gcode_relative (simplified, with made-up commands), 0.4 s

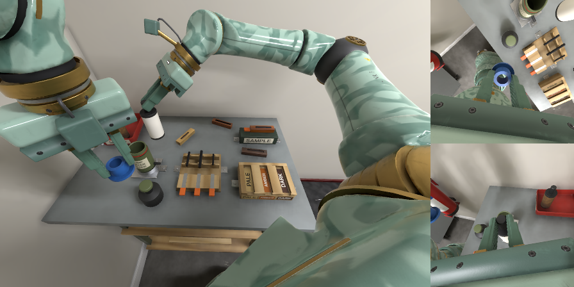R 530 -117 234, 20 76 -61, 97 -26 -1, 17. L 381 -9 238, 0 0 -100, 5 -100 0, 29. Base. Head -37 47. Camera 161 -48 449, 55 -41 -73, -60 -80 0

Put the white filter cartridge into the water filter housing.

T1 G91 G1 X10.2 Y66.4 Z1.6 A-0.2 B0.1 C3.0 S0.0
T2 G91 G1 X0.0 Y0.0 Z0.0 A0.0 B0.0 C0.0 S0.0
